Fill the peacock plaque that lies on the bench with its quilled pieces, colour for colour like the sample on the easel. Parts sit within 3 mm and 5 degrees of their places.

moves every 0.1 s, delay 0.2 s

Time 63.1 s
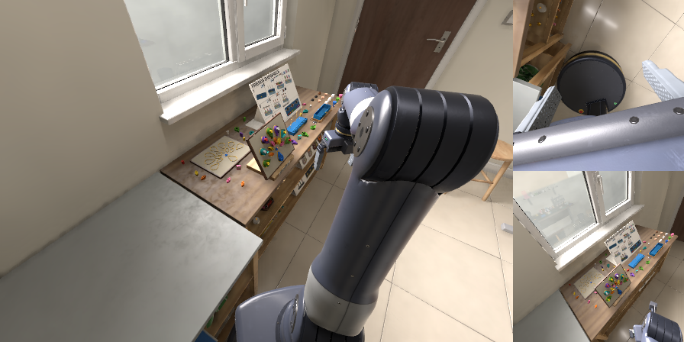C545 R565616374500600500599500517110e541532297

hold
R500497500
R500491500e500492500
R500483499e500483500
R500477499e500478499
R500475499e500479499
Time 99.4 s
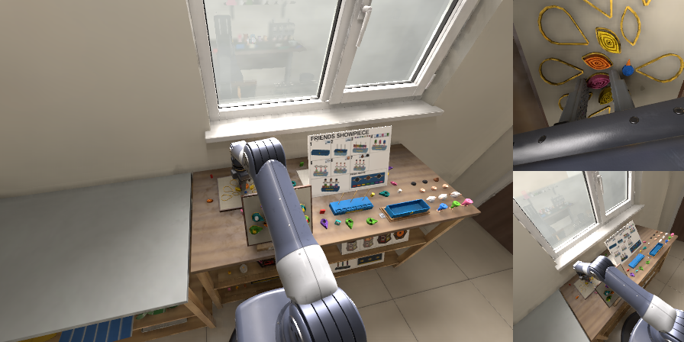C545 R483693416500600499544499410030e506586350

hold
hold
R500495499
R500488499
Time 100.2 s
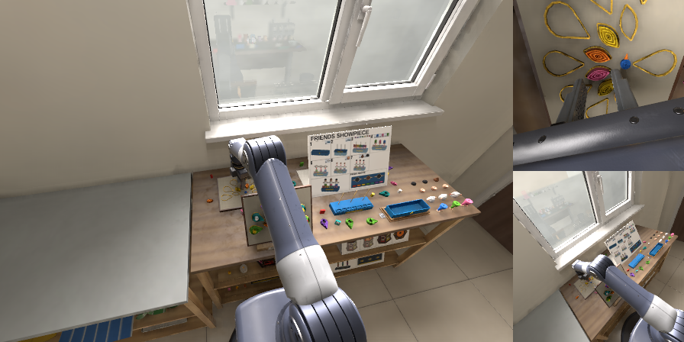C545 R480687415500600499553499415035e505583348

R460495478500460500500
R457498477500457500500
R457500477500457501500
R459502478500458501500
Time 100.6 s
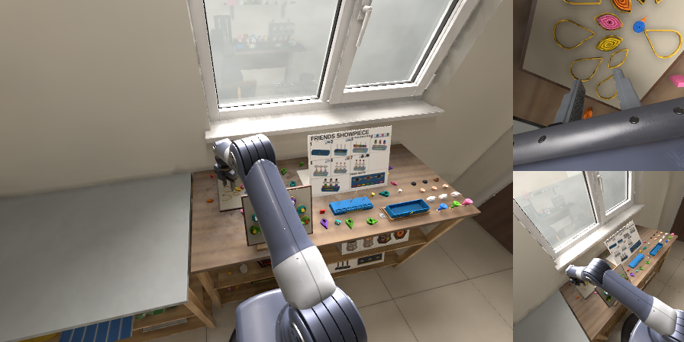C545 R464684406501600500591499458040e496580343

R464504480500463500500
R474507485500473500500
R483508490500482500500
R492507495500491501500
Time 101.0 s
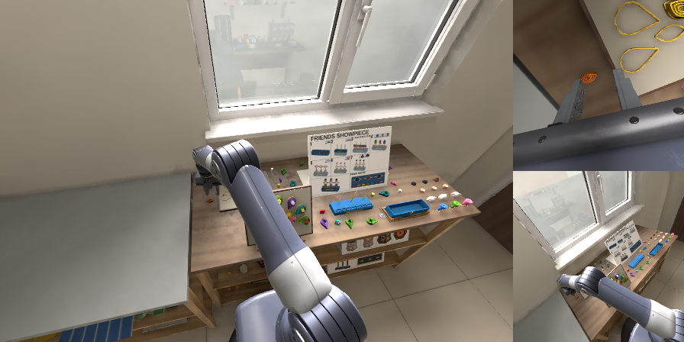C545 R448687398500600500599500511040e487582339

R499504498
R501501499
hold
hold
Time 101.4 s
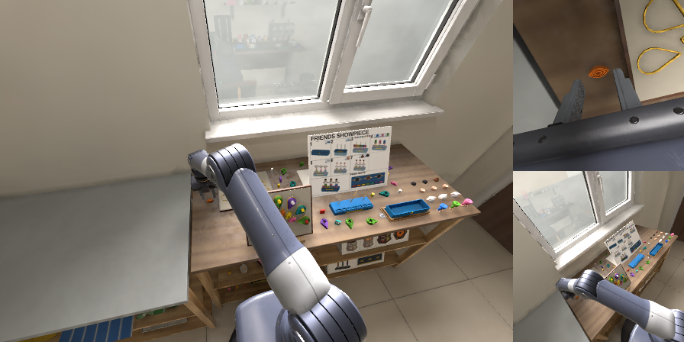C545 R446689397500600500598500519040e486583339

R501499500
R501502500
R501507500
R501511500
R501513499501501500500
R501511499
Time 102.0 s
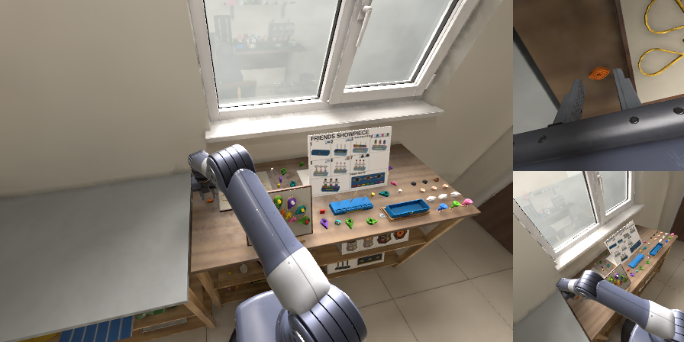C545 R446691397500600500598500519040e485585340

R500507499
R501503500500500500500
R501501499
hold
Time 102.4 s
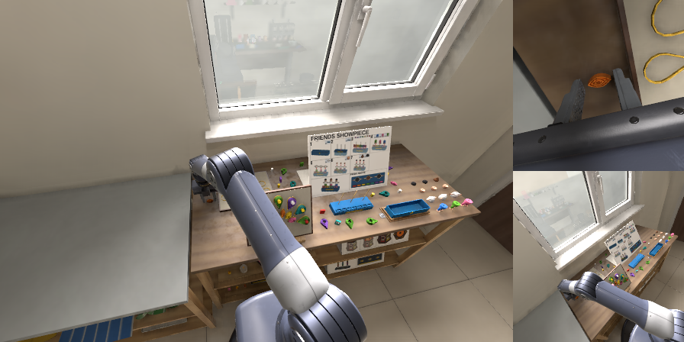C545 R446696397500600500598500518040e485588340

R501499499500500500485
hold
hold
hold
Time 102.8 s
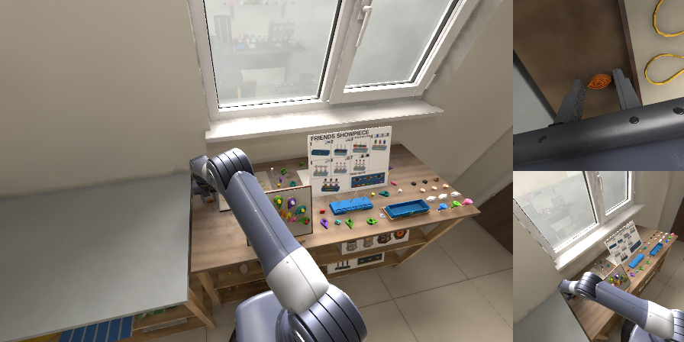C545 R446696397500600500598500518031e485588340

hold
R501499499500500500493
R501499499500500500504
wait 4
R501491500
R503481501500501500500
R516471504500504500500
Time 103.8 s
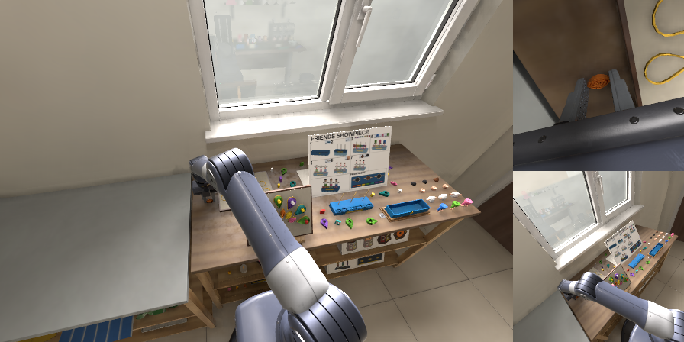C545 R446696397500600500598500518030e485587340

R533468508500507500500
R550477513500511500500
R557492515500513500500
R552504514500512500500
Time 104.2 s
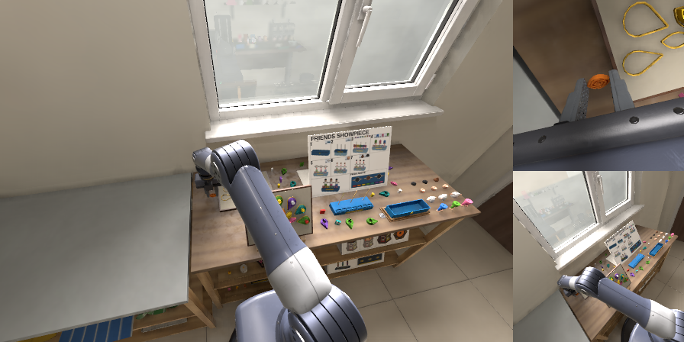C545 R455684400500600500599500510030e493577340

R540510511500509500500
R523512505500505500500
R510509502
R503504500
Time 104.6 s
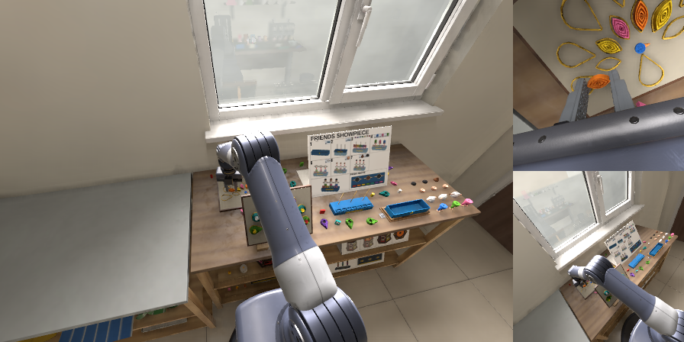C545 R475687406500600500600500494030e502576344

hold
hold
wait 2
R500503500500501500500
R501507500
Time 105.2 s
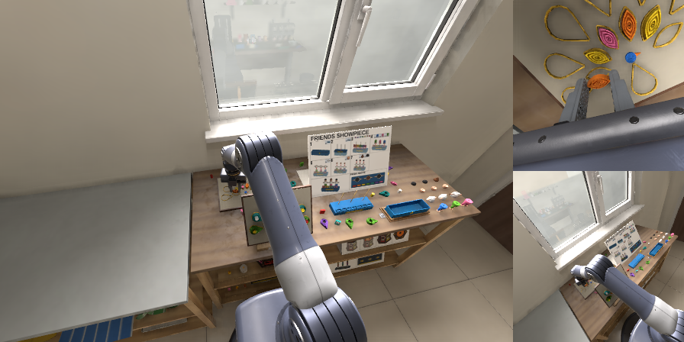C545 R476689406500600500600500494030e502577344

R501508500
R501505500
R500504499
R501503499
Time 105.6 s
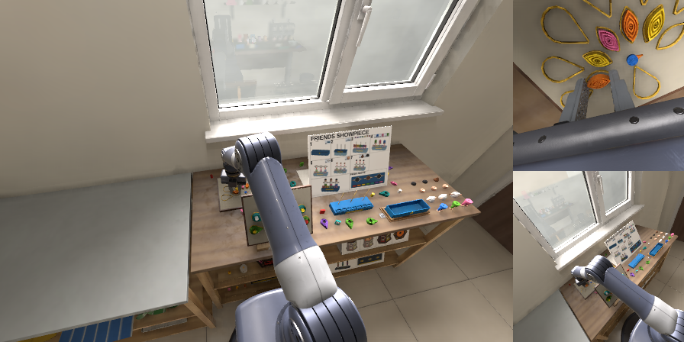C545 R476691406500600500600500493030e502579345

R501501499
hold
hold
R501500499500500500514
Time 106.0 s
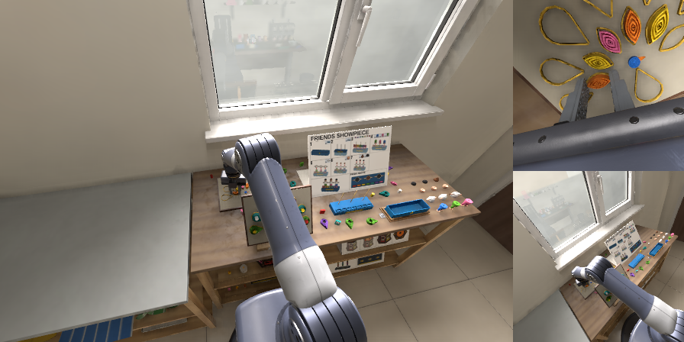C545 R476693406500600500600500493030e501580346

R501500499500500500505
hold
hold
hold
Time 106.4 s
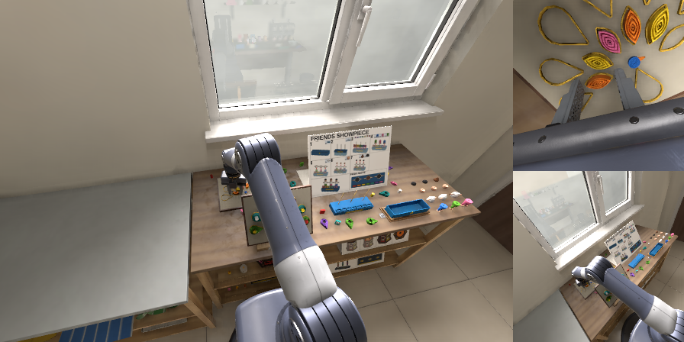C545 R476693406500600500600500493035e501580346

hold
R500495500
R501488500
R502474499
R503459499
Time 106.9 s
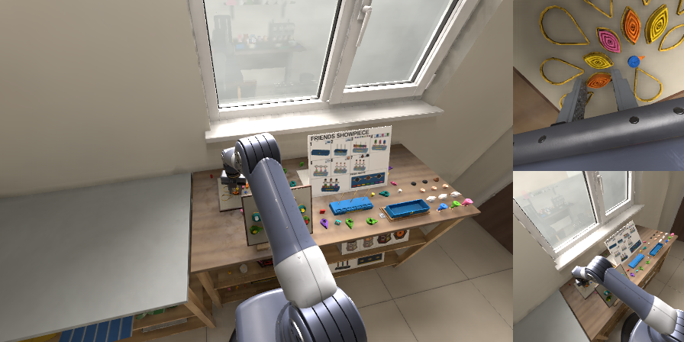C545 R476691406500600500600500493035e502579345

R506447498500500500505
R512442497
R521442496
R532448495
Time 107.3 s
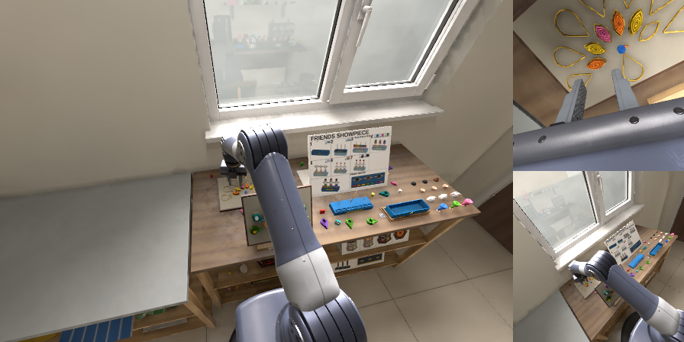C545 R479670406500600500600500493040e506566339

R545461493
R554478491500499500500
R561489490
R562496490
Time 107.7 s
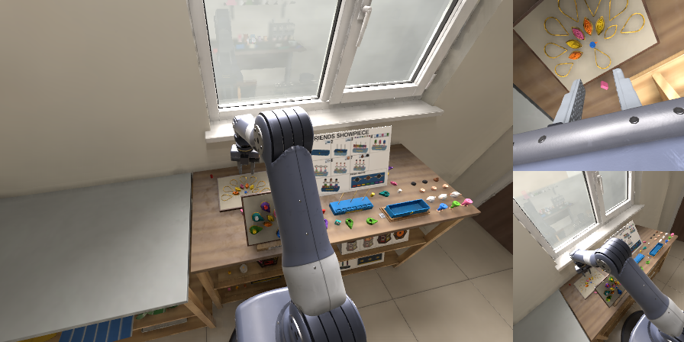C545 R497653403500600501600501493040e517553331

R562499490
R563500489500499499500
R562499490
R564499489
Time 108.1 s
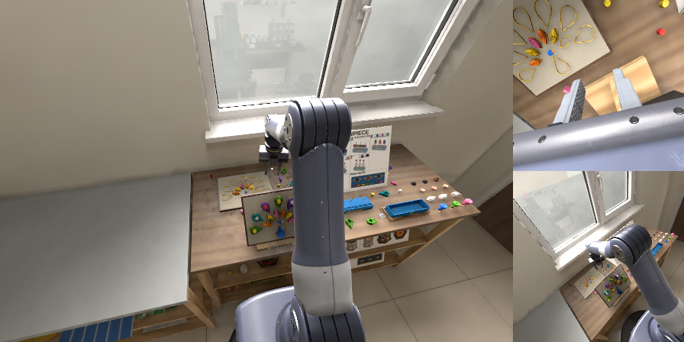C545 R523652399499600501600501494040e529548327

R563499488
R561500486500499500500
R562500483
R560499482
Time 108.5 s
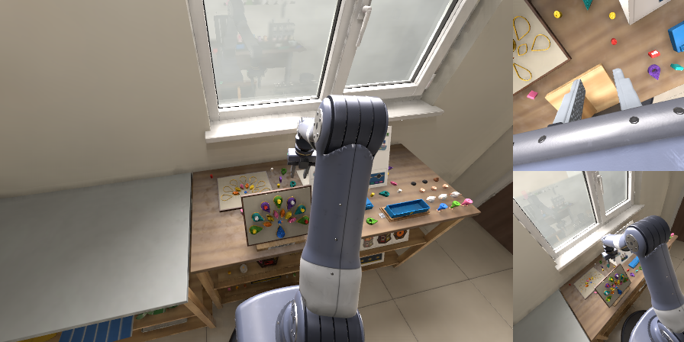C545 R551652394499600501600501495040e541546324

R559499479499500499500
R557500475499499499500
R557503471
R553508468
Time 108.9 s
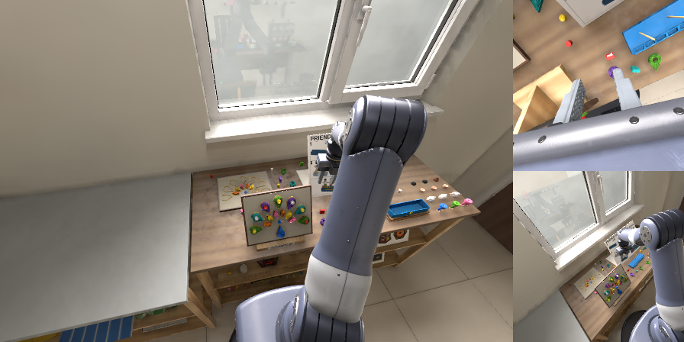C545 R577652385499600500600501496040e552545319

R546521470500500499500
R536537475
R526550482
R516557488
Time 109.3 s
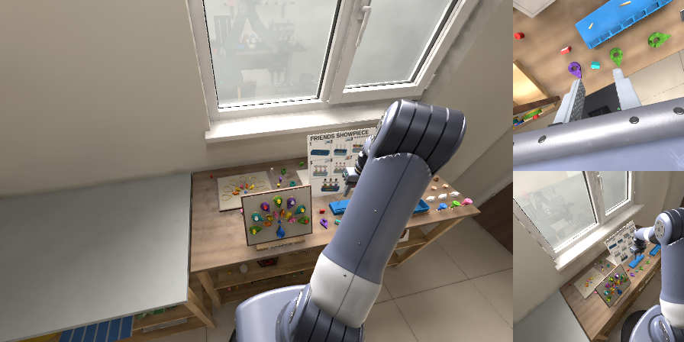C545 R596661372499600500600501497040e563547318

R508553494
R504545497
R501530499
R500517499
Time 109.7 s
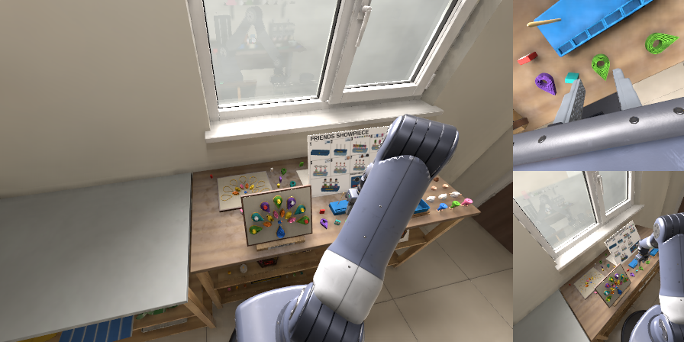C545 R601684369500600500600500497040e572559326

R500508499
R500502500
R499500500
R499499500500499500500
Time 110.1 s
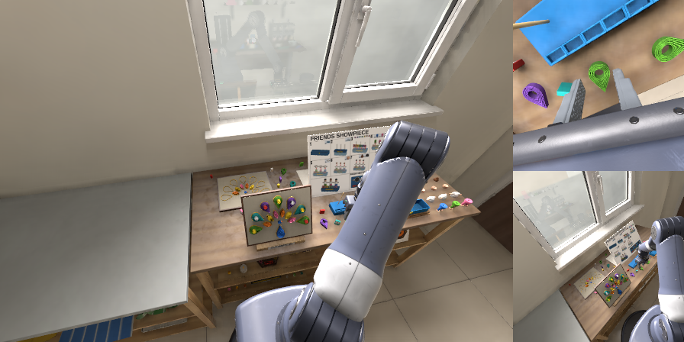C545 R602689369500600500600500497040e573562328

hold
hold
R500505499
R500510499
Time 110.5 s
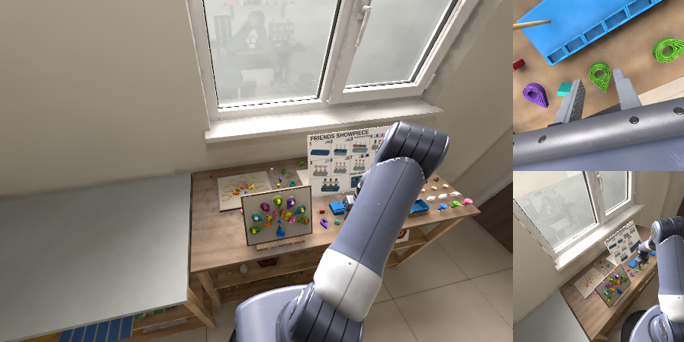C545 R601689369500600500600500497040e573562328

R501513499500501500500
R501513499
R500509499
R500505499
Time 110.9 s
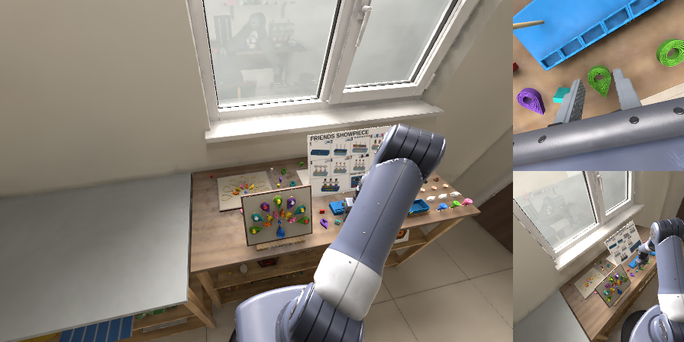C545 R602694369500600500600500497040e575565330

R500502500
hold
hold
R499499499500500500485
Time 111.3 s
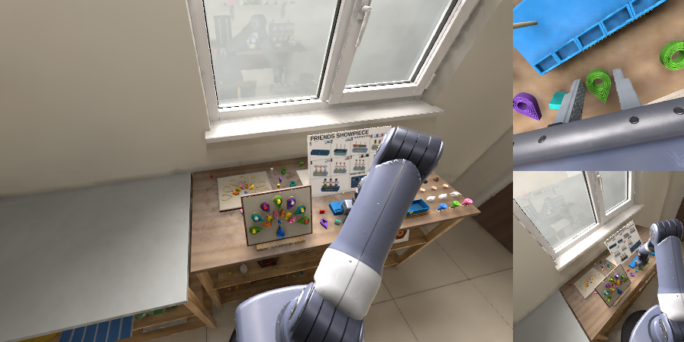C545 R602696369500600500600500497040e575566331

hold
hold
hold
hold
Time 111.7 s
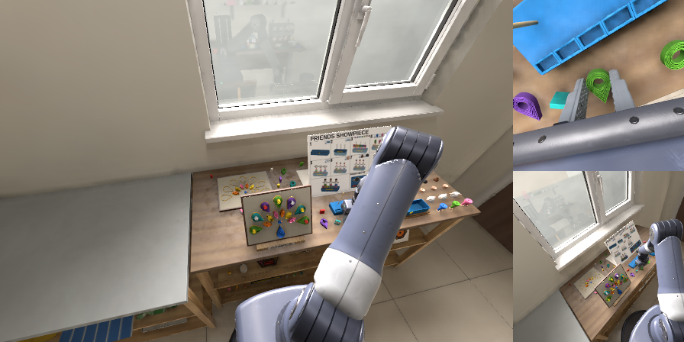C545 R602696368500600500600500497030e575566331

R500500500501500500493
R500500500501500500504
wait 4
R500494499
R500489499
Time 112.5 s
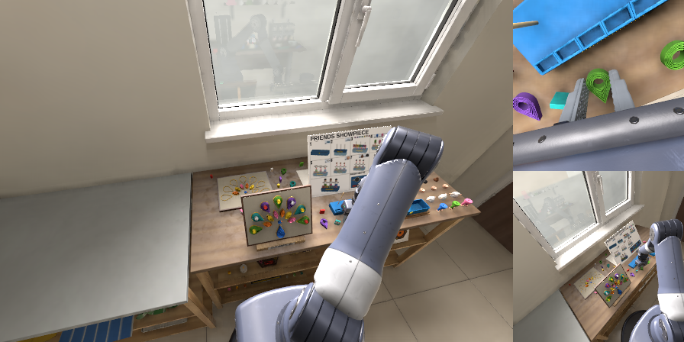C545 R602696369500600500600500497030e575566331

R499485499500501500500
R496483500499503501500
R489476501498508505500
R480470503496514508500
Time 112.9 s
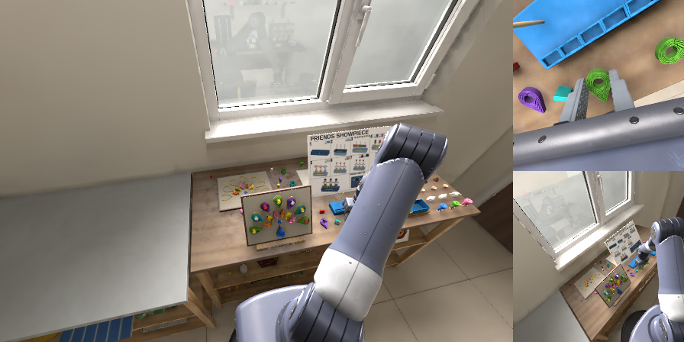C545 R601690369499600500600501494030e573562328

R469472508493521510500
R460477514489526511500
R454485521484528510500
R452491528482527507500
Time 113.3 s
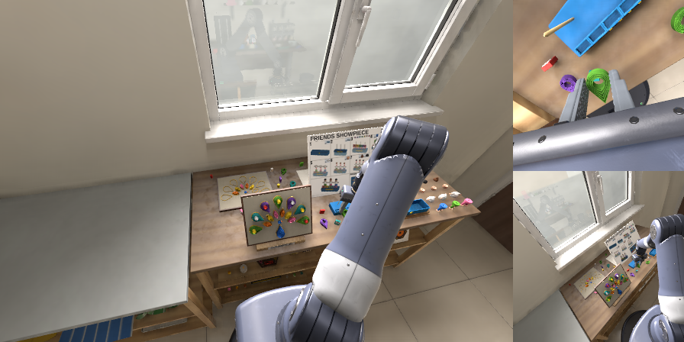C545 R589679372485599492593512465030e568558328

R450496532483525502500
R451500532485523498500
R450503533489523495500
R450505533494522491500
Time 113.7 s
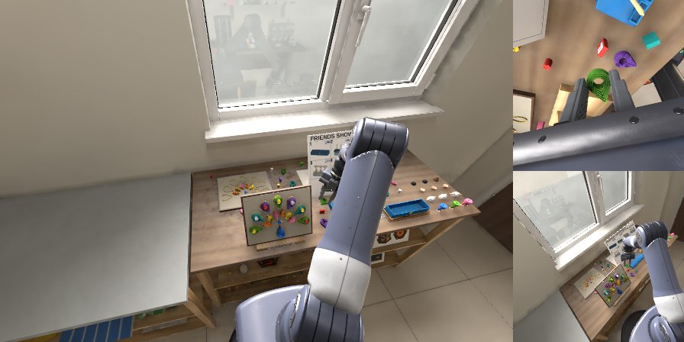C545 R568676386475594475572501431030e559567339

R449506532500521488500
R450507529505519487500
R450507527508518487500
R449509525511518488500
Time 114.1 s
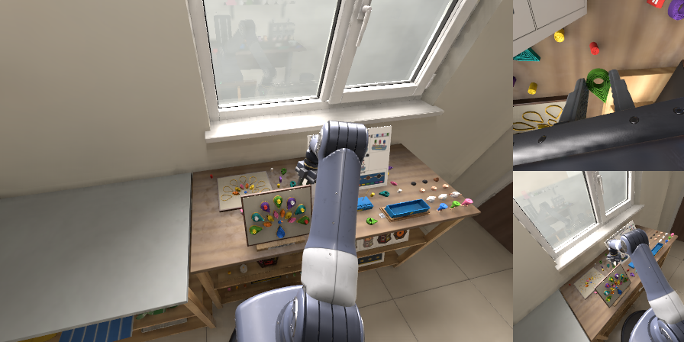C545 R546679400483596479546489412030e545570346

R448512520511515489500
R451513515510512491500
R459513509508508494500
R469511503505504497500
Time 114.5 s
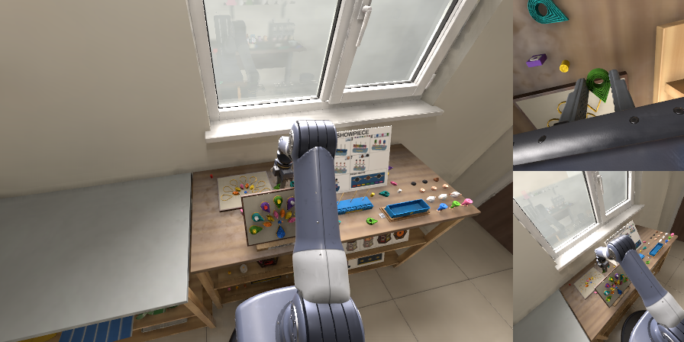C545 R523685409498600496523497403030e529571347

R480508500
R490505499
hold
R499500499
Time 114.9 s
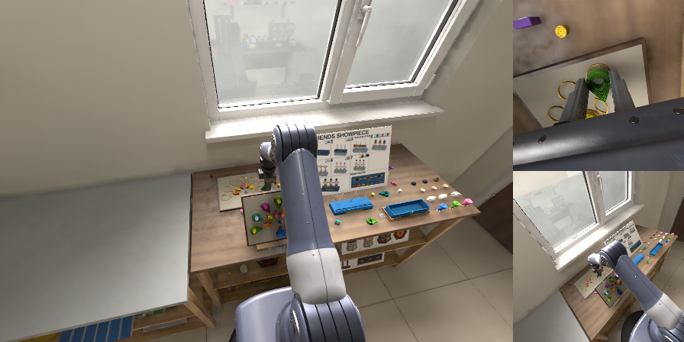C545 R514689410500600500520500402030e522573348

hold
hold
R501502500
R502506499
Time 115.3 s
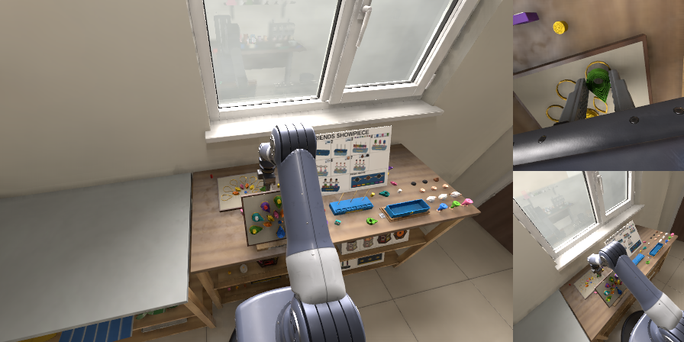C545 R513689410500600500520500402030e522573348

R502507499
R501506499
R500505499
R500503499
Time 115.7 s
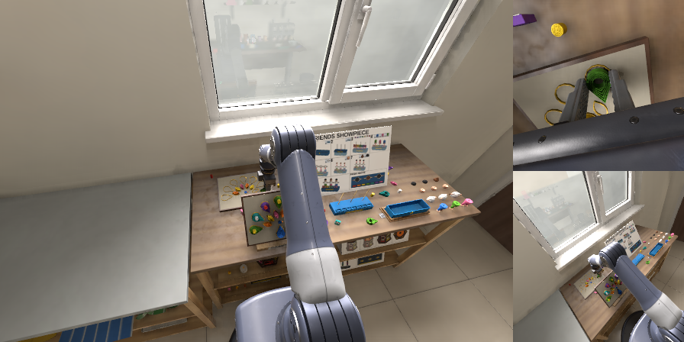C545 R514692410500600500520500402030e522575349

hold
R501500500
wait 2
R500500499500500500514
R500500499500500500505
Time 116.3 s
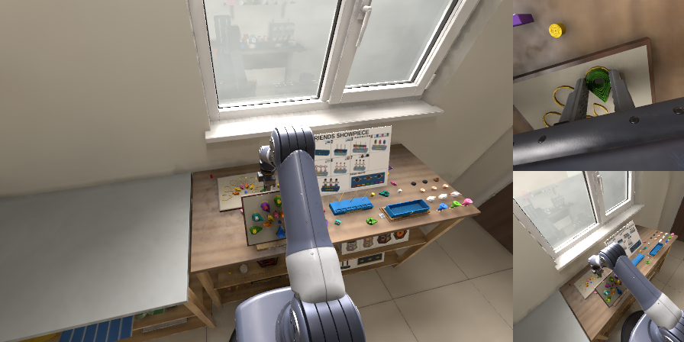C545 R514693410500600500520500402030e522576349

hold
hold
R501495499
R501489500
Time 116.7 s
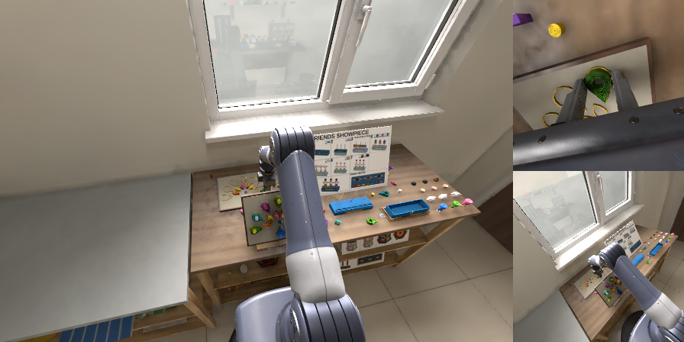C545 R514693410500600500520500402035e522576349

R504484504502496500500
R509482512504489499500
R517483524506481497505
R524489536508472495500
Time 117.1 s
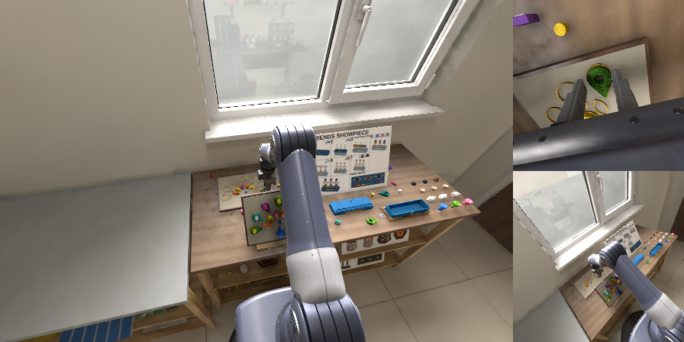C545 R515688412500600502524502403035e523573347

R529495543509465493500
R532497548510462491500
R532499548510463490500
R530501544509465489500
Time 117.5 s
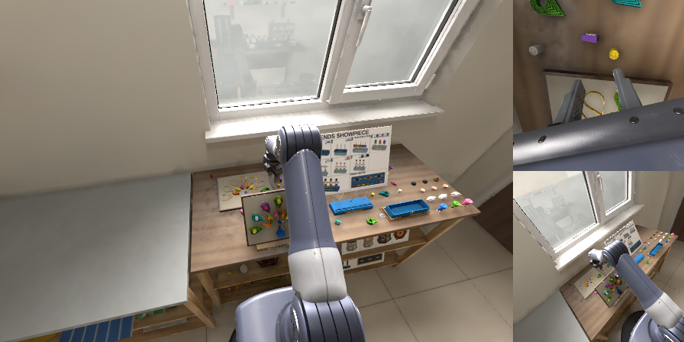C545 R525684428505599515564508424040e528578351

R525503536508471489500
R518506526506480491500
R511508516504488495500
R505508507502494498500
